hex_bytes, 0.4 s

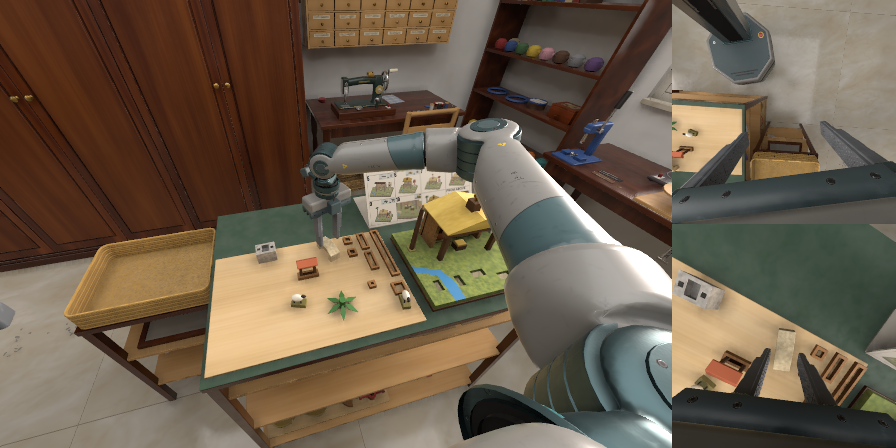R -23 573 581, 0 100 -1, 82 0 57, 48. L -467 297 134, 0 100 0, -89 0 -45, 128. Base. Head -27 41. Camera 1447, 0 67 75, 100 0 0

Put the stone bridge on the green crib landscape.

805803955800800800A028048017FF800800800000800800800800800
